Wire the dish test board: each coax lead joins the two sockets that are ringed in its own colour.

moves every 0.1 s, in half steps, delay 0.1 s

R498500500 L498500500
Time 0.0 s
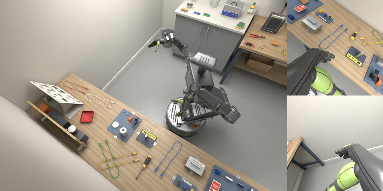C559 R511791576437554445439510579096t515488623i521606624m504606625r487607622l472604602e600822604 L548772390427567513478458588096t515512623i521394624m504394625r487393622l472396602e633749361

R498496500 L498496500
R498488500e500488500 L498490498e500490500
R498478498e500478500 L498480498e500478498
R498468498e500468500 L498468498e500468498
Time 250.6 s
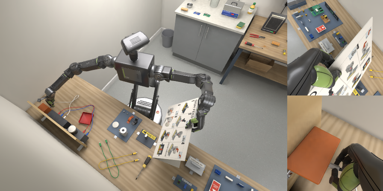C559 R268827428506592462417526549000t518536606i519556607m507545562r490544556l478542551e342759485 L559740340430571500450450571000t522454621i523441624m506448622r490457556l478458551e596733421

hold
hold
R496498487498502500500
R498498486498506500500
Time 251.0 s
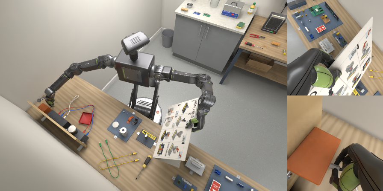C559 R268827428506592462417526550000t517536606i519556607m507545562r490544556l478542551e342759484 L559740340430571500450450571000t522454621i523441624m506448622r490457556l478458551e596733421

R498498486498508502500
R498500484500508502500
R498498486
R498498488498502500500
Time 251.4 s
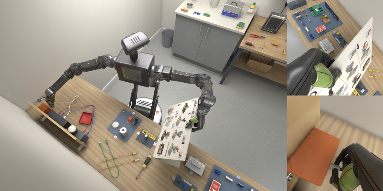C559 R268827428503592461420525554000t517536606i519556607m507545562r490544556l478542551e342759483 L559740340430571500450450571000t522454621i523441624m506448622r490457556l478458551e596733421

hold
R498498488
Rt505523484i506476482
R499498492t502509495i502490495
R503498494t500499500i500501500
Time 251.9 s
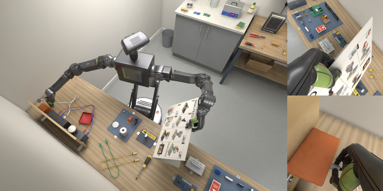C559 R268827427503592461421525555000t517536606i519556607m507545562r490544556l478542551e342759483 L559740340430571500450450571000t522454621i523441624m506448622r490457556l478458551e596733421

R506500501500498498500t500497500i500503500
R509500507504496497500t500495500i499504500
R513500524507496495500t501493501i499507500m500499505r500498503l500498504
R516500536509496493500t501495501i499507500m500499506r500499503l500499503
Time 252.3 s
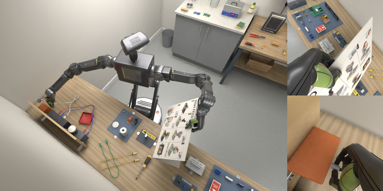C559 R269827427504592462420526554005t516533606i518560608m507545562r490544556l478542551e342759484 L558740339430571500449450571000t522454621i523441624m506448622r490457556l478458551e596733421

R512498530507496495500t501498500i500504499m499501507r500499505l501498505
Rt500501500i500500499m499500506r500499503l500500503
Rt500501500i500499500m500500505r500497504l500500503
Rm500499504r500498504l500500502
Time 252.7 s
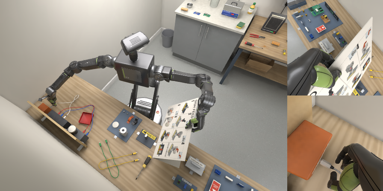C559 R271828433508594466419526553012t517528606i518566607m506544570r490542561l479540556e341758488 L559740340430571500450450571000t522454621i523441624m506448622r490457556l478458551e596733421

Rm500500502
R502498500i500499500m500500501l500500501
R506496501t500504500i500495500r500500502l501499502
hold
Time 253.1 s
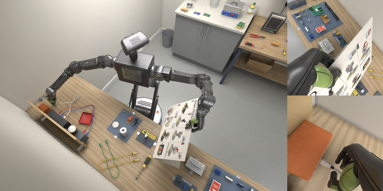C559 R271828432508594466420526553010t517529606i517565608m506544574r490540565l478540558e341758488 L558740339430571500450450571000t522454621i523441624m506448622r490457556l478458551e596733421

R502498502t500504500i500495500
Ri500495500
Rt500502500i500495500
Rt500502500i500495500
